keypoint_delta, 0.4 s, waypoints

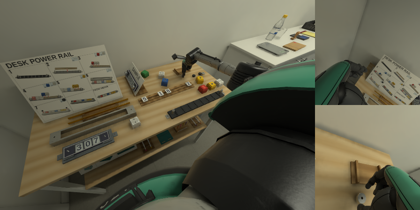R 201 501 711, 2 100 0, 8 0 100, 22, tips 15 21 125, 15 73 125, 6 44 74, -10 40 66, -21 39 60. L -477 52 37, 42 57 70, 91 -25 -34, 96, tips 15 12 123, 21 -106 124, 4 -106 125, -13 -107 122, -28 -104 102. Base. Head -34 49. Camera 538, 2 78 63, 100 -2 0

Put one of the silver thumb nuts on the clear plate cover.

R504526500498499504498500494t500500500i500500500m500500501r500500500l501500500 L500500500
